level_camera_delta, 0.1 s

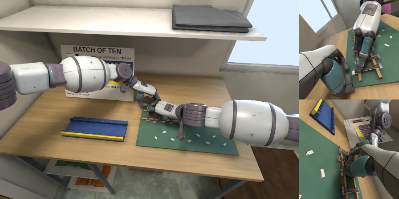R 71 610 480, 3 90 44, -83 -23 52, 0, tips 44 96 117, 40 136 149, 7 49 80. L -1 615 550, 9 99 -12, -98 7 -17, 4, tips 24 -41 133, 26 -76 135, 8 -54 92. Base. Head 0 46. Camera 630, 0 71 70, 100 0 0

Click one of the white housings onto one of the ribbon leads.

R502515499497500494500t500500500i503482505m500500500 L501504501500500501496t500498500i500505500m500500500 B500500500
